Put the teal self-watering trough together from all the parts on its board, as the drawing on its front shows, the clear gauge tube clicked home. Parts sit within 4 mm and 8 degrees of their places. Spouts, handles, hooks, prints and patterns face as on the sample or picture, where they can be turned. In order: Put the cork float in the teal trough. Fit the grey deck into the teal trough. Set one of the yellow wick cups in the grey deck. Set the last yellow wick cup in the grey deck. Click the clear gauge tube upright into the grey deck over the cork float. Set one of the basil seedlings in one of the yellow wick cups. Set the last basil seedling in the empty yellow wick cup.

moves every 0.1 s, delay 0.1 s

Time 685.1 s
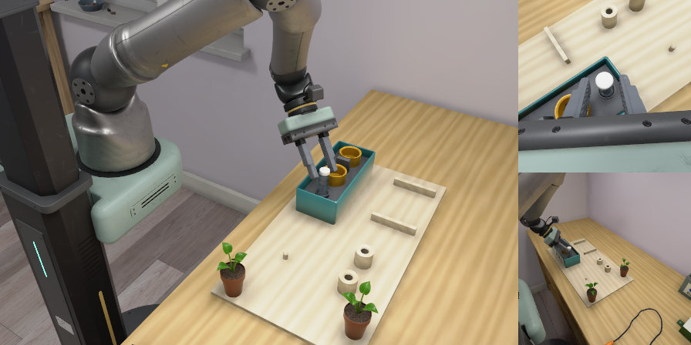C537 R535654453532574440412500453036e506547426

hold
R500493500
R499484499
R495473493e479477493
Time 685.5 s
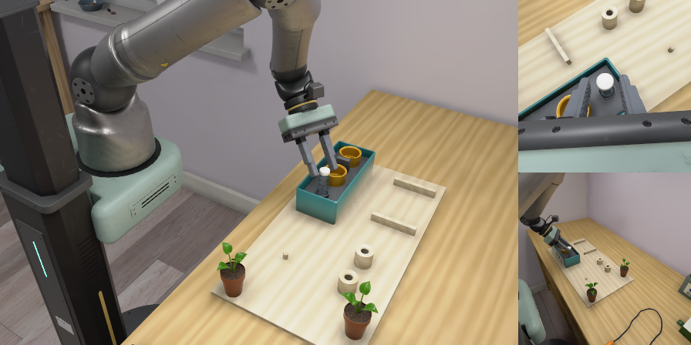C537 R535652453532574441412500453036e506546425

R490467485501501501500e468470486
R480475474506505503500e458470475
R473486467509509504500
R481494477507507503500e465476492
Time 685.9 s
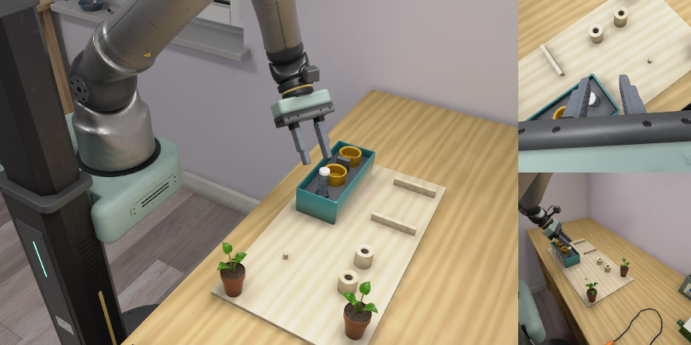C537 R529641445527578444409500458036e492534419

R494499493e482477519
Re490480531
Re491482532
Re491485530
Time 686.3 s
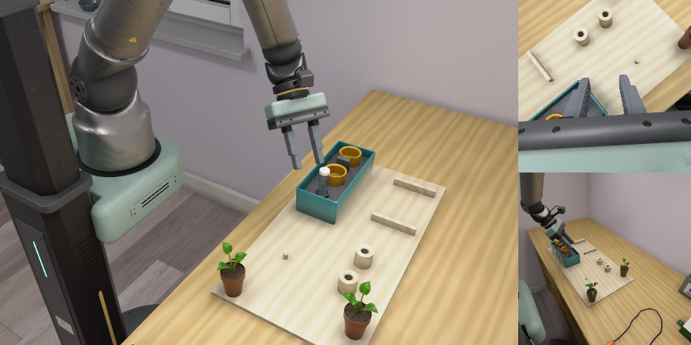C537 R526640441523581446408500461036e481524423

Re492487528
Re493489527
Re493490526
Re493492524
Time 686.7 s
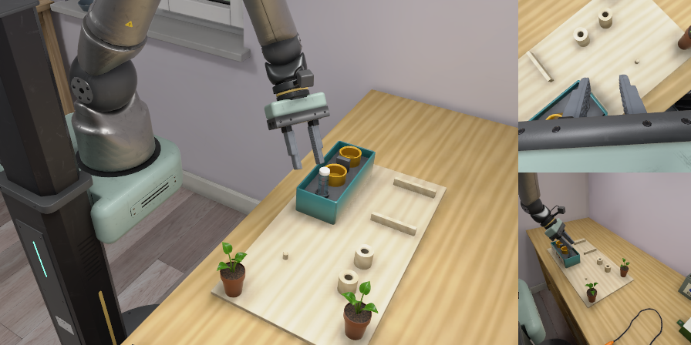C537 R526640441523581446408500461036e478518435

Re494494522
Re494495521
R494500494503503501522e488493517
R481501478509509504500e477489502
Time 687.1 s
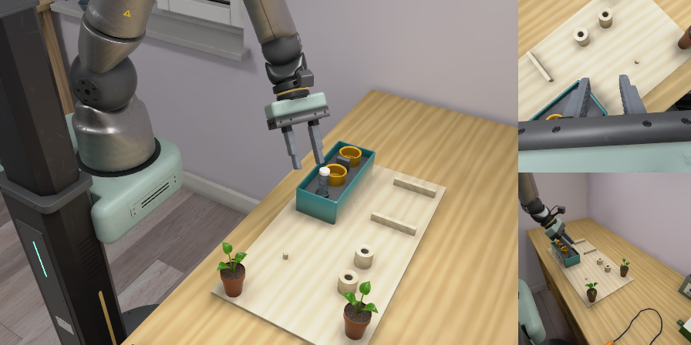C537 R525640441523581446408500462036e475515445

R470501465515513505500
R467502461518515505500
R467504462518515504500
R468504461518515503500
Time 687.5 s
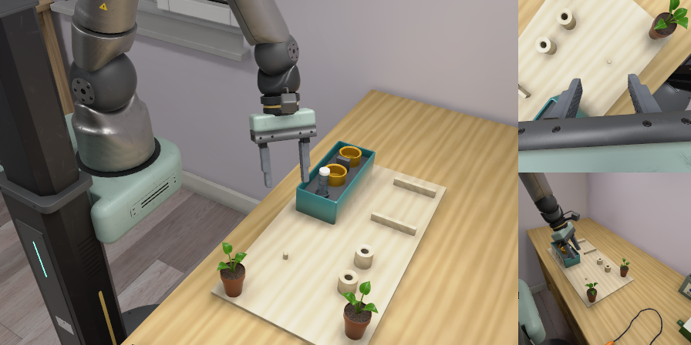C537 R513641426507593463402500481058e462510443

R468503462518515502500
R469503463517515501500
R470505463516514500500
R472508465513511500500e486505468
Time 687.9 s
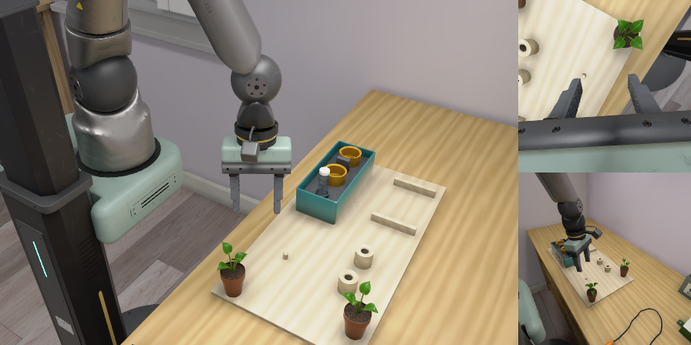C537 R499642409500599489400500505058e453508435

R477510471509507500500
R486512481504504500500
R493511491501501500500
hold
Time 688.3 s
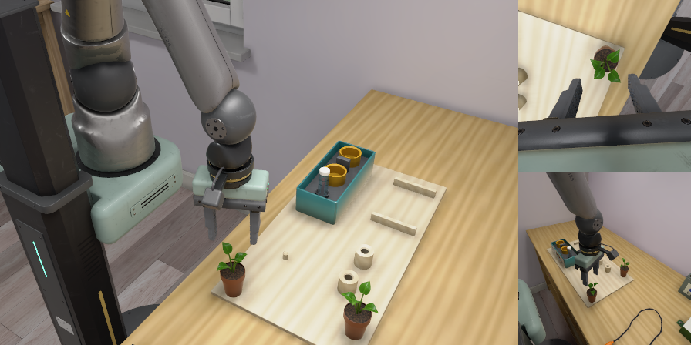C537 R490647398500600500401500514058e449511422

R499501499
hold
hold
R500506500
R500515500
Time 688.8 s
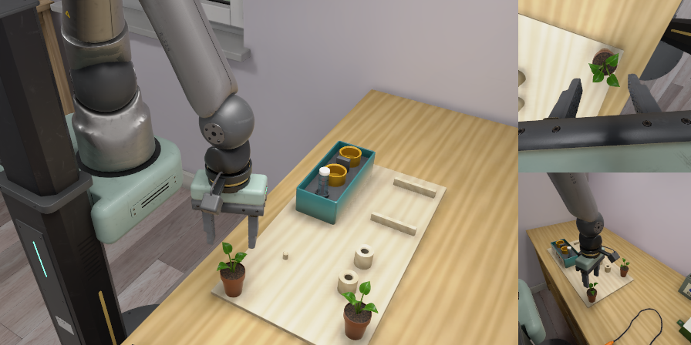C537 R490648398500600500401500514058e449512421

R500527500
R500535500500499500497
R500535500
R500530500500500500497
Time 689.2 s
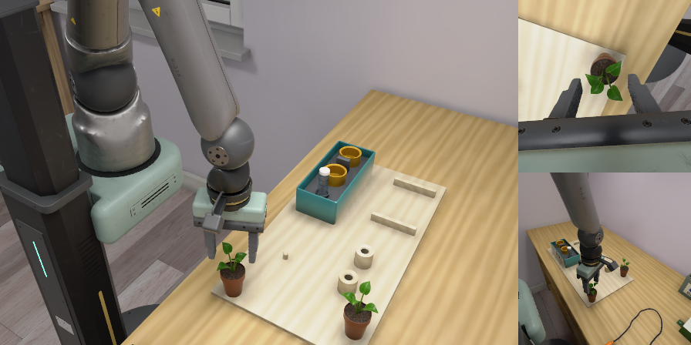C537 R490657398500600500401500514058e457517413

R499522500
R499514499499500500497
R500506500
R501501500500500500497
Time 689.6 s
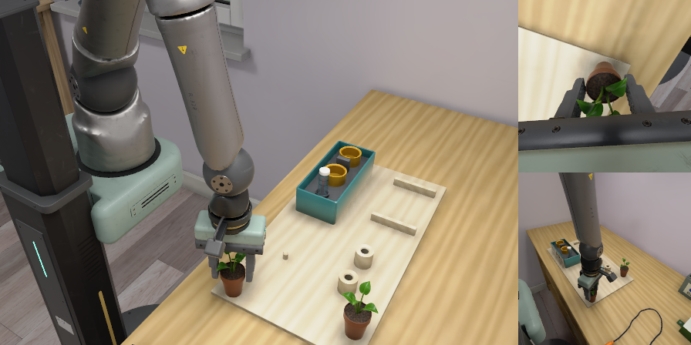C537 R490669398500600501401500513049e467523408

R500500500
R499500500500500500497
hold
R500500500500500500497
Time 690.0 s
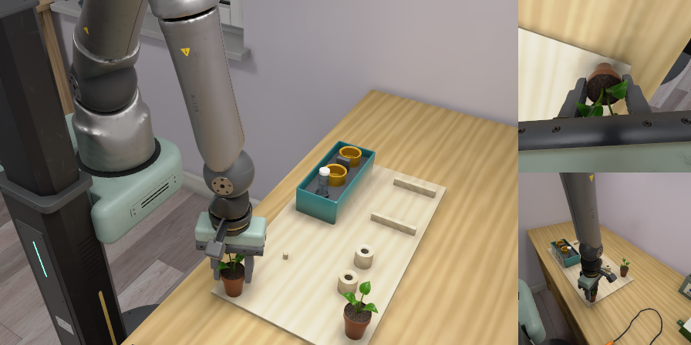C537 R490669398500600500401500513044e468524408

hold
hold
R500499500
R500493501
R502486503
